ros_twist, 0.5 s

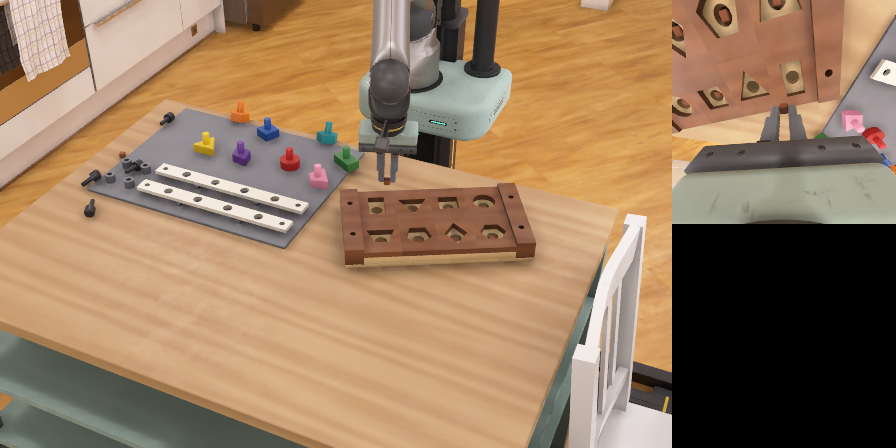R 484 131 94, -11 -4 -99, 34 -94 1, 12. Camera 1871 695 1098, -72 -35 -60, -43 90 -1

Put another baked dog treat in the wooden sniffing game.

twist: {linear: {x: -0.002, y: 0.097, z: -0.044}, angular: {x: 0.01, y: 0.02, z: 0.26}}
gripper: {position: 0.009}
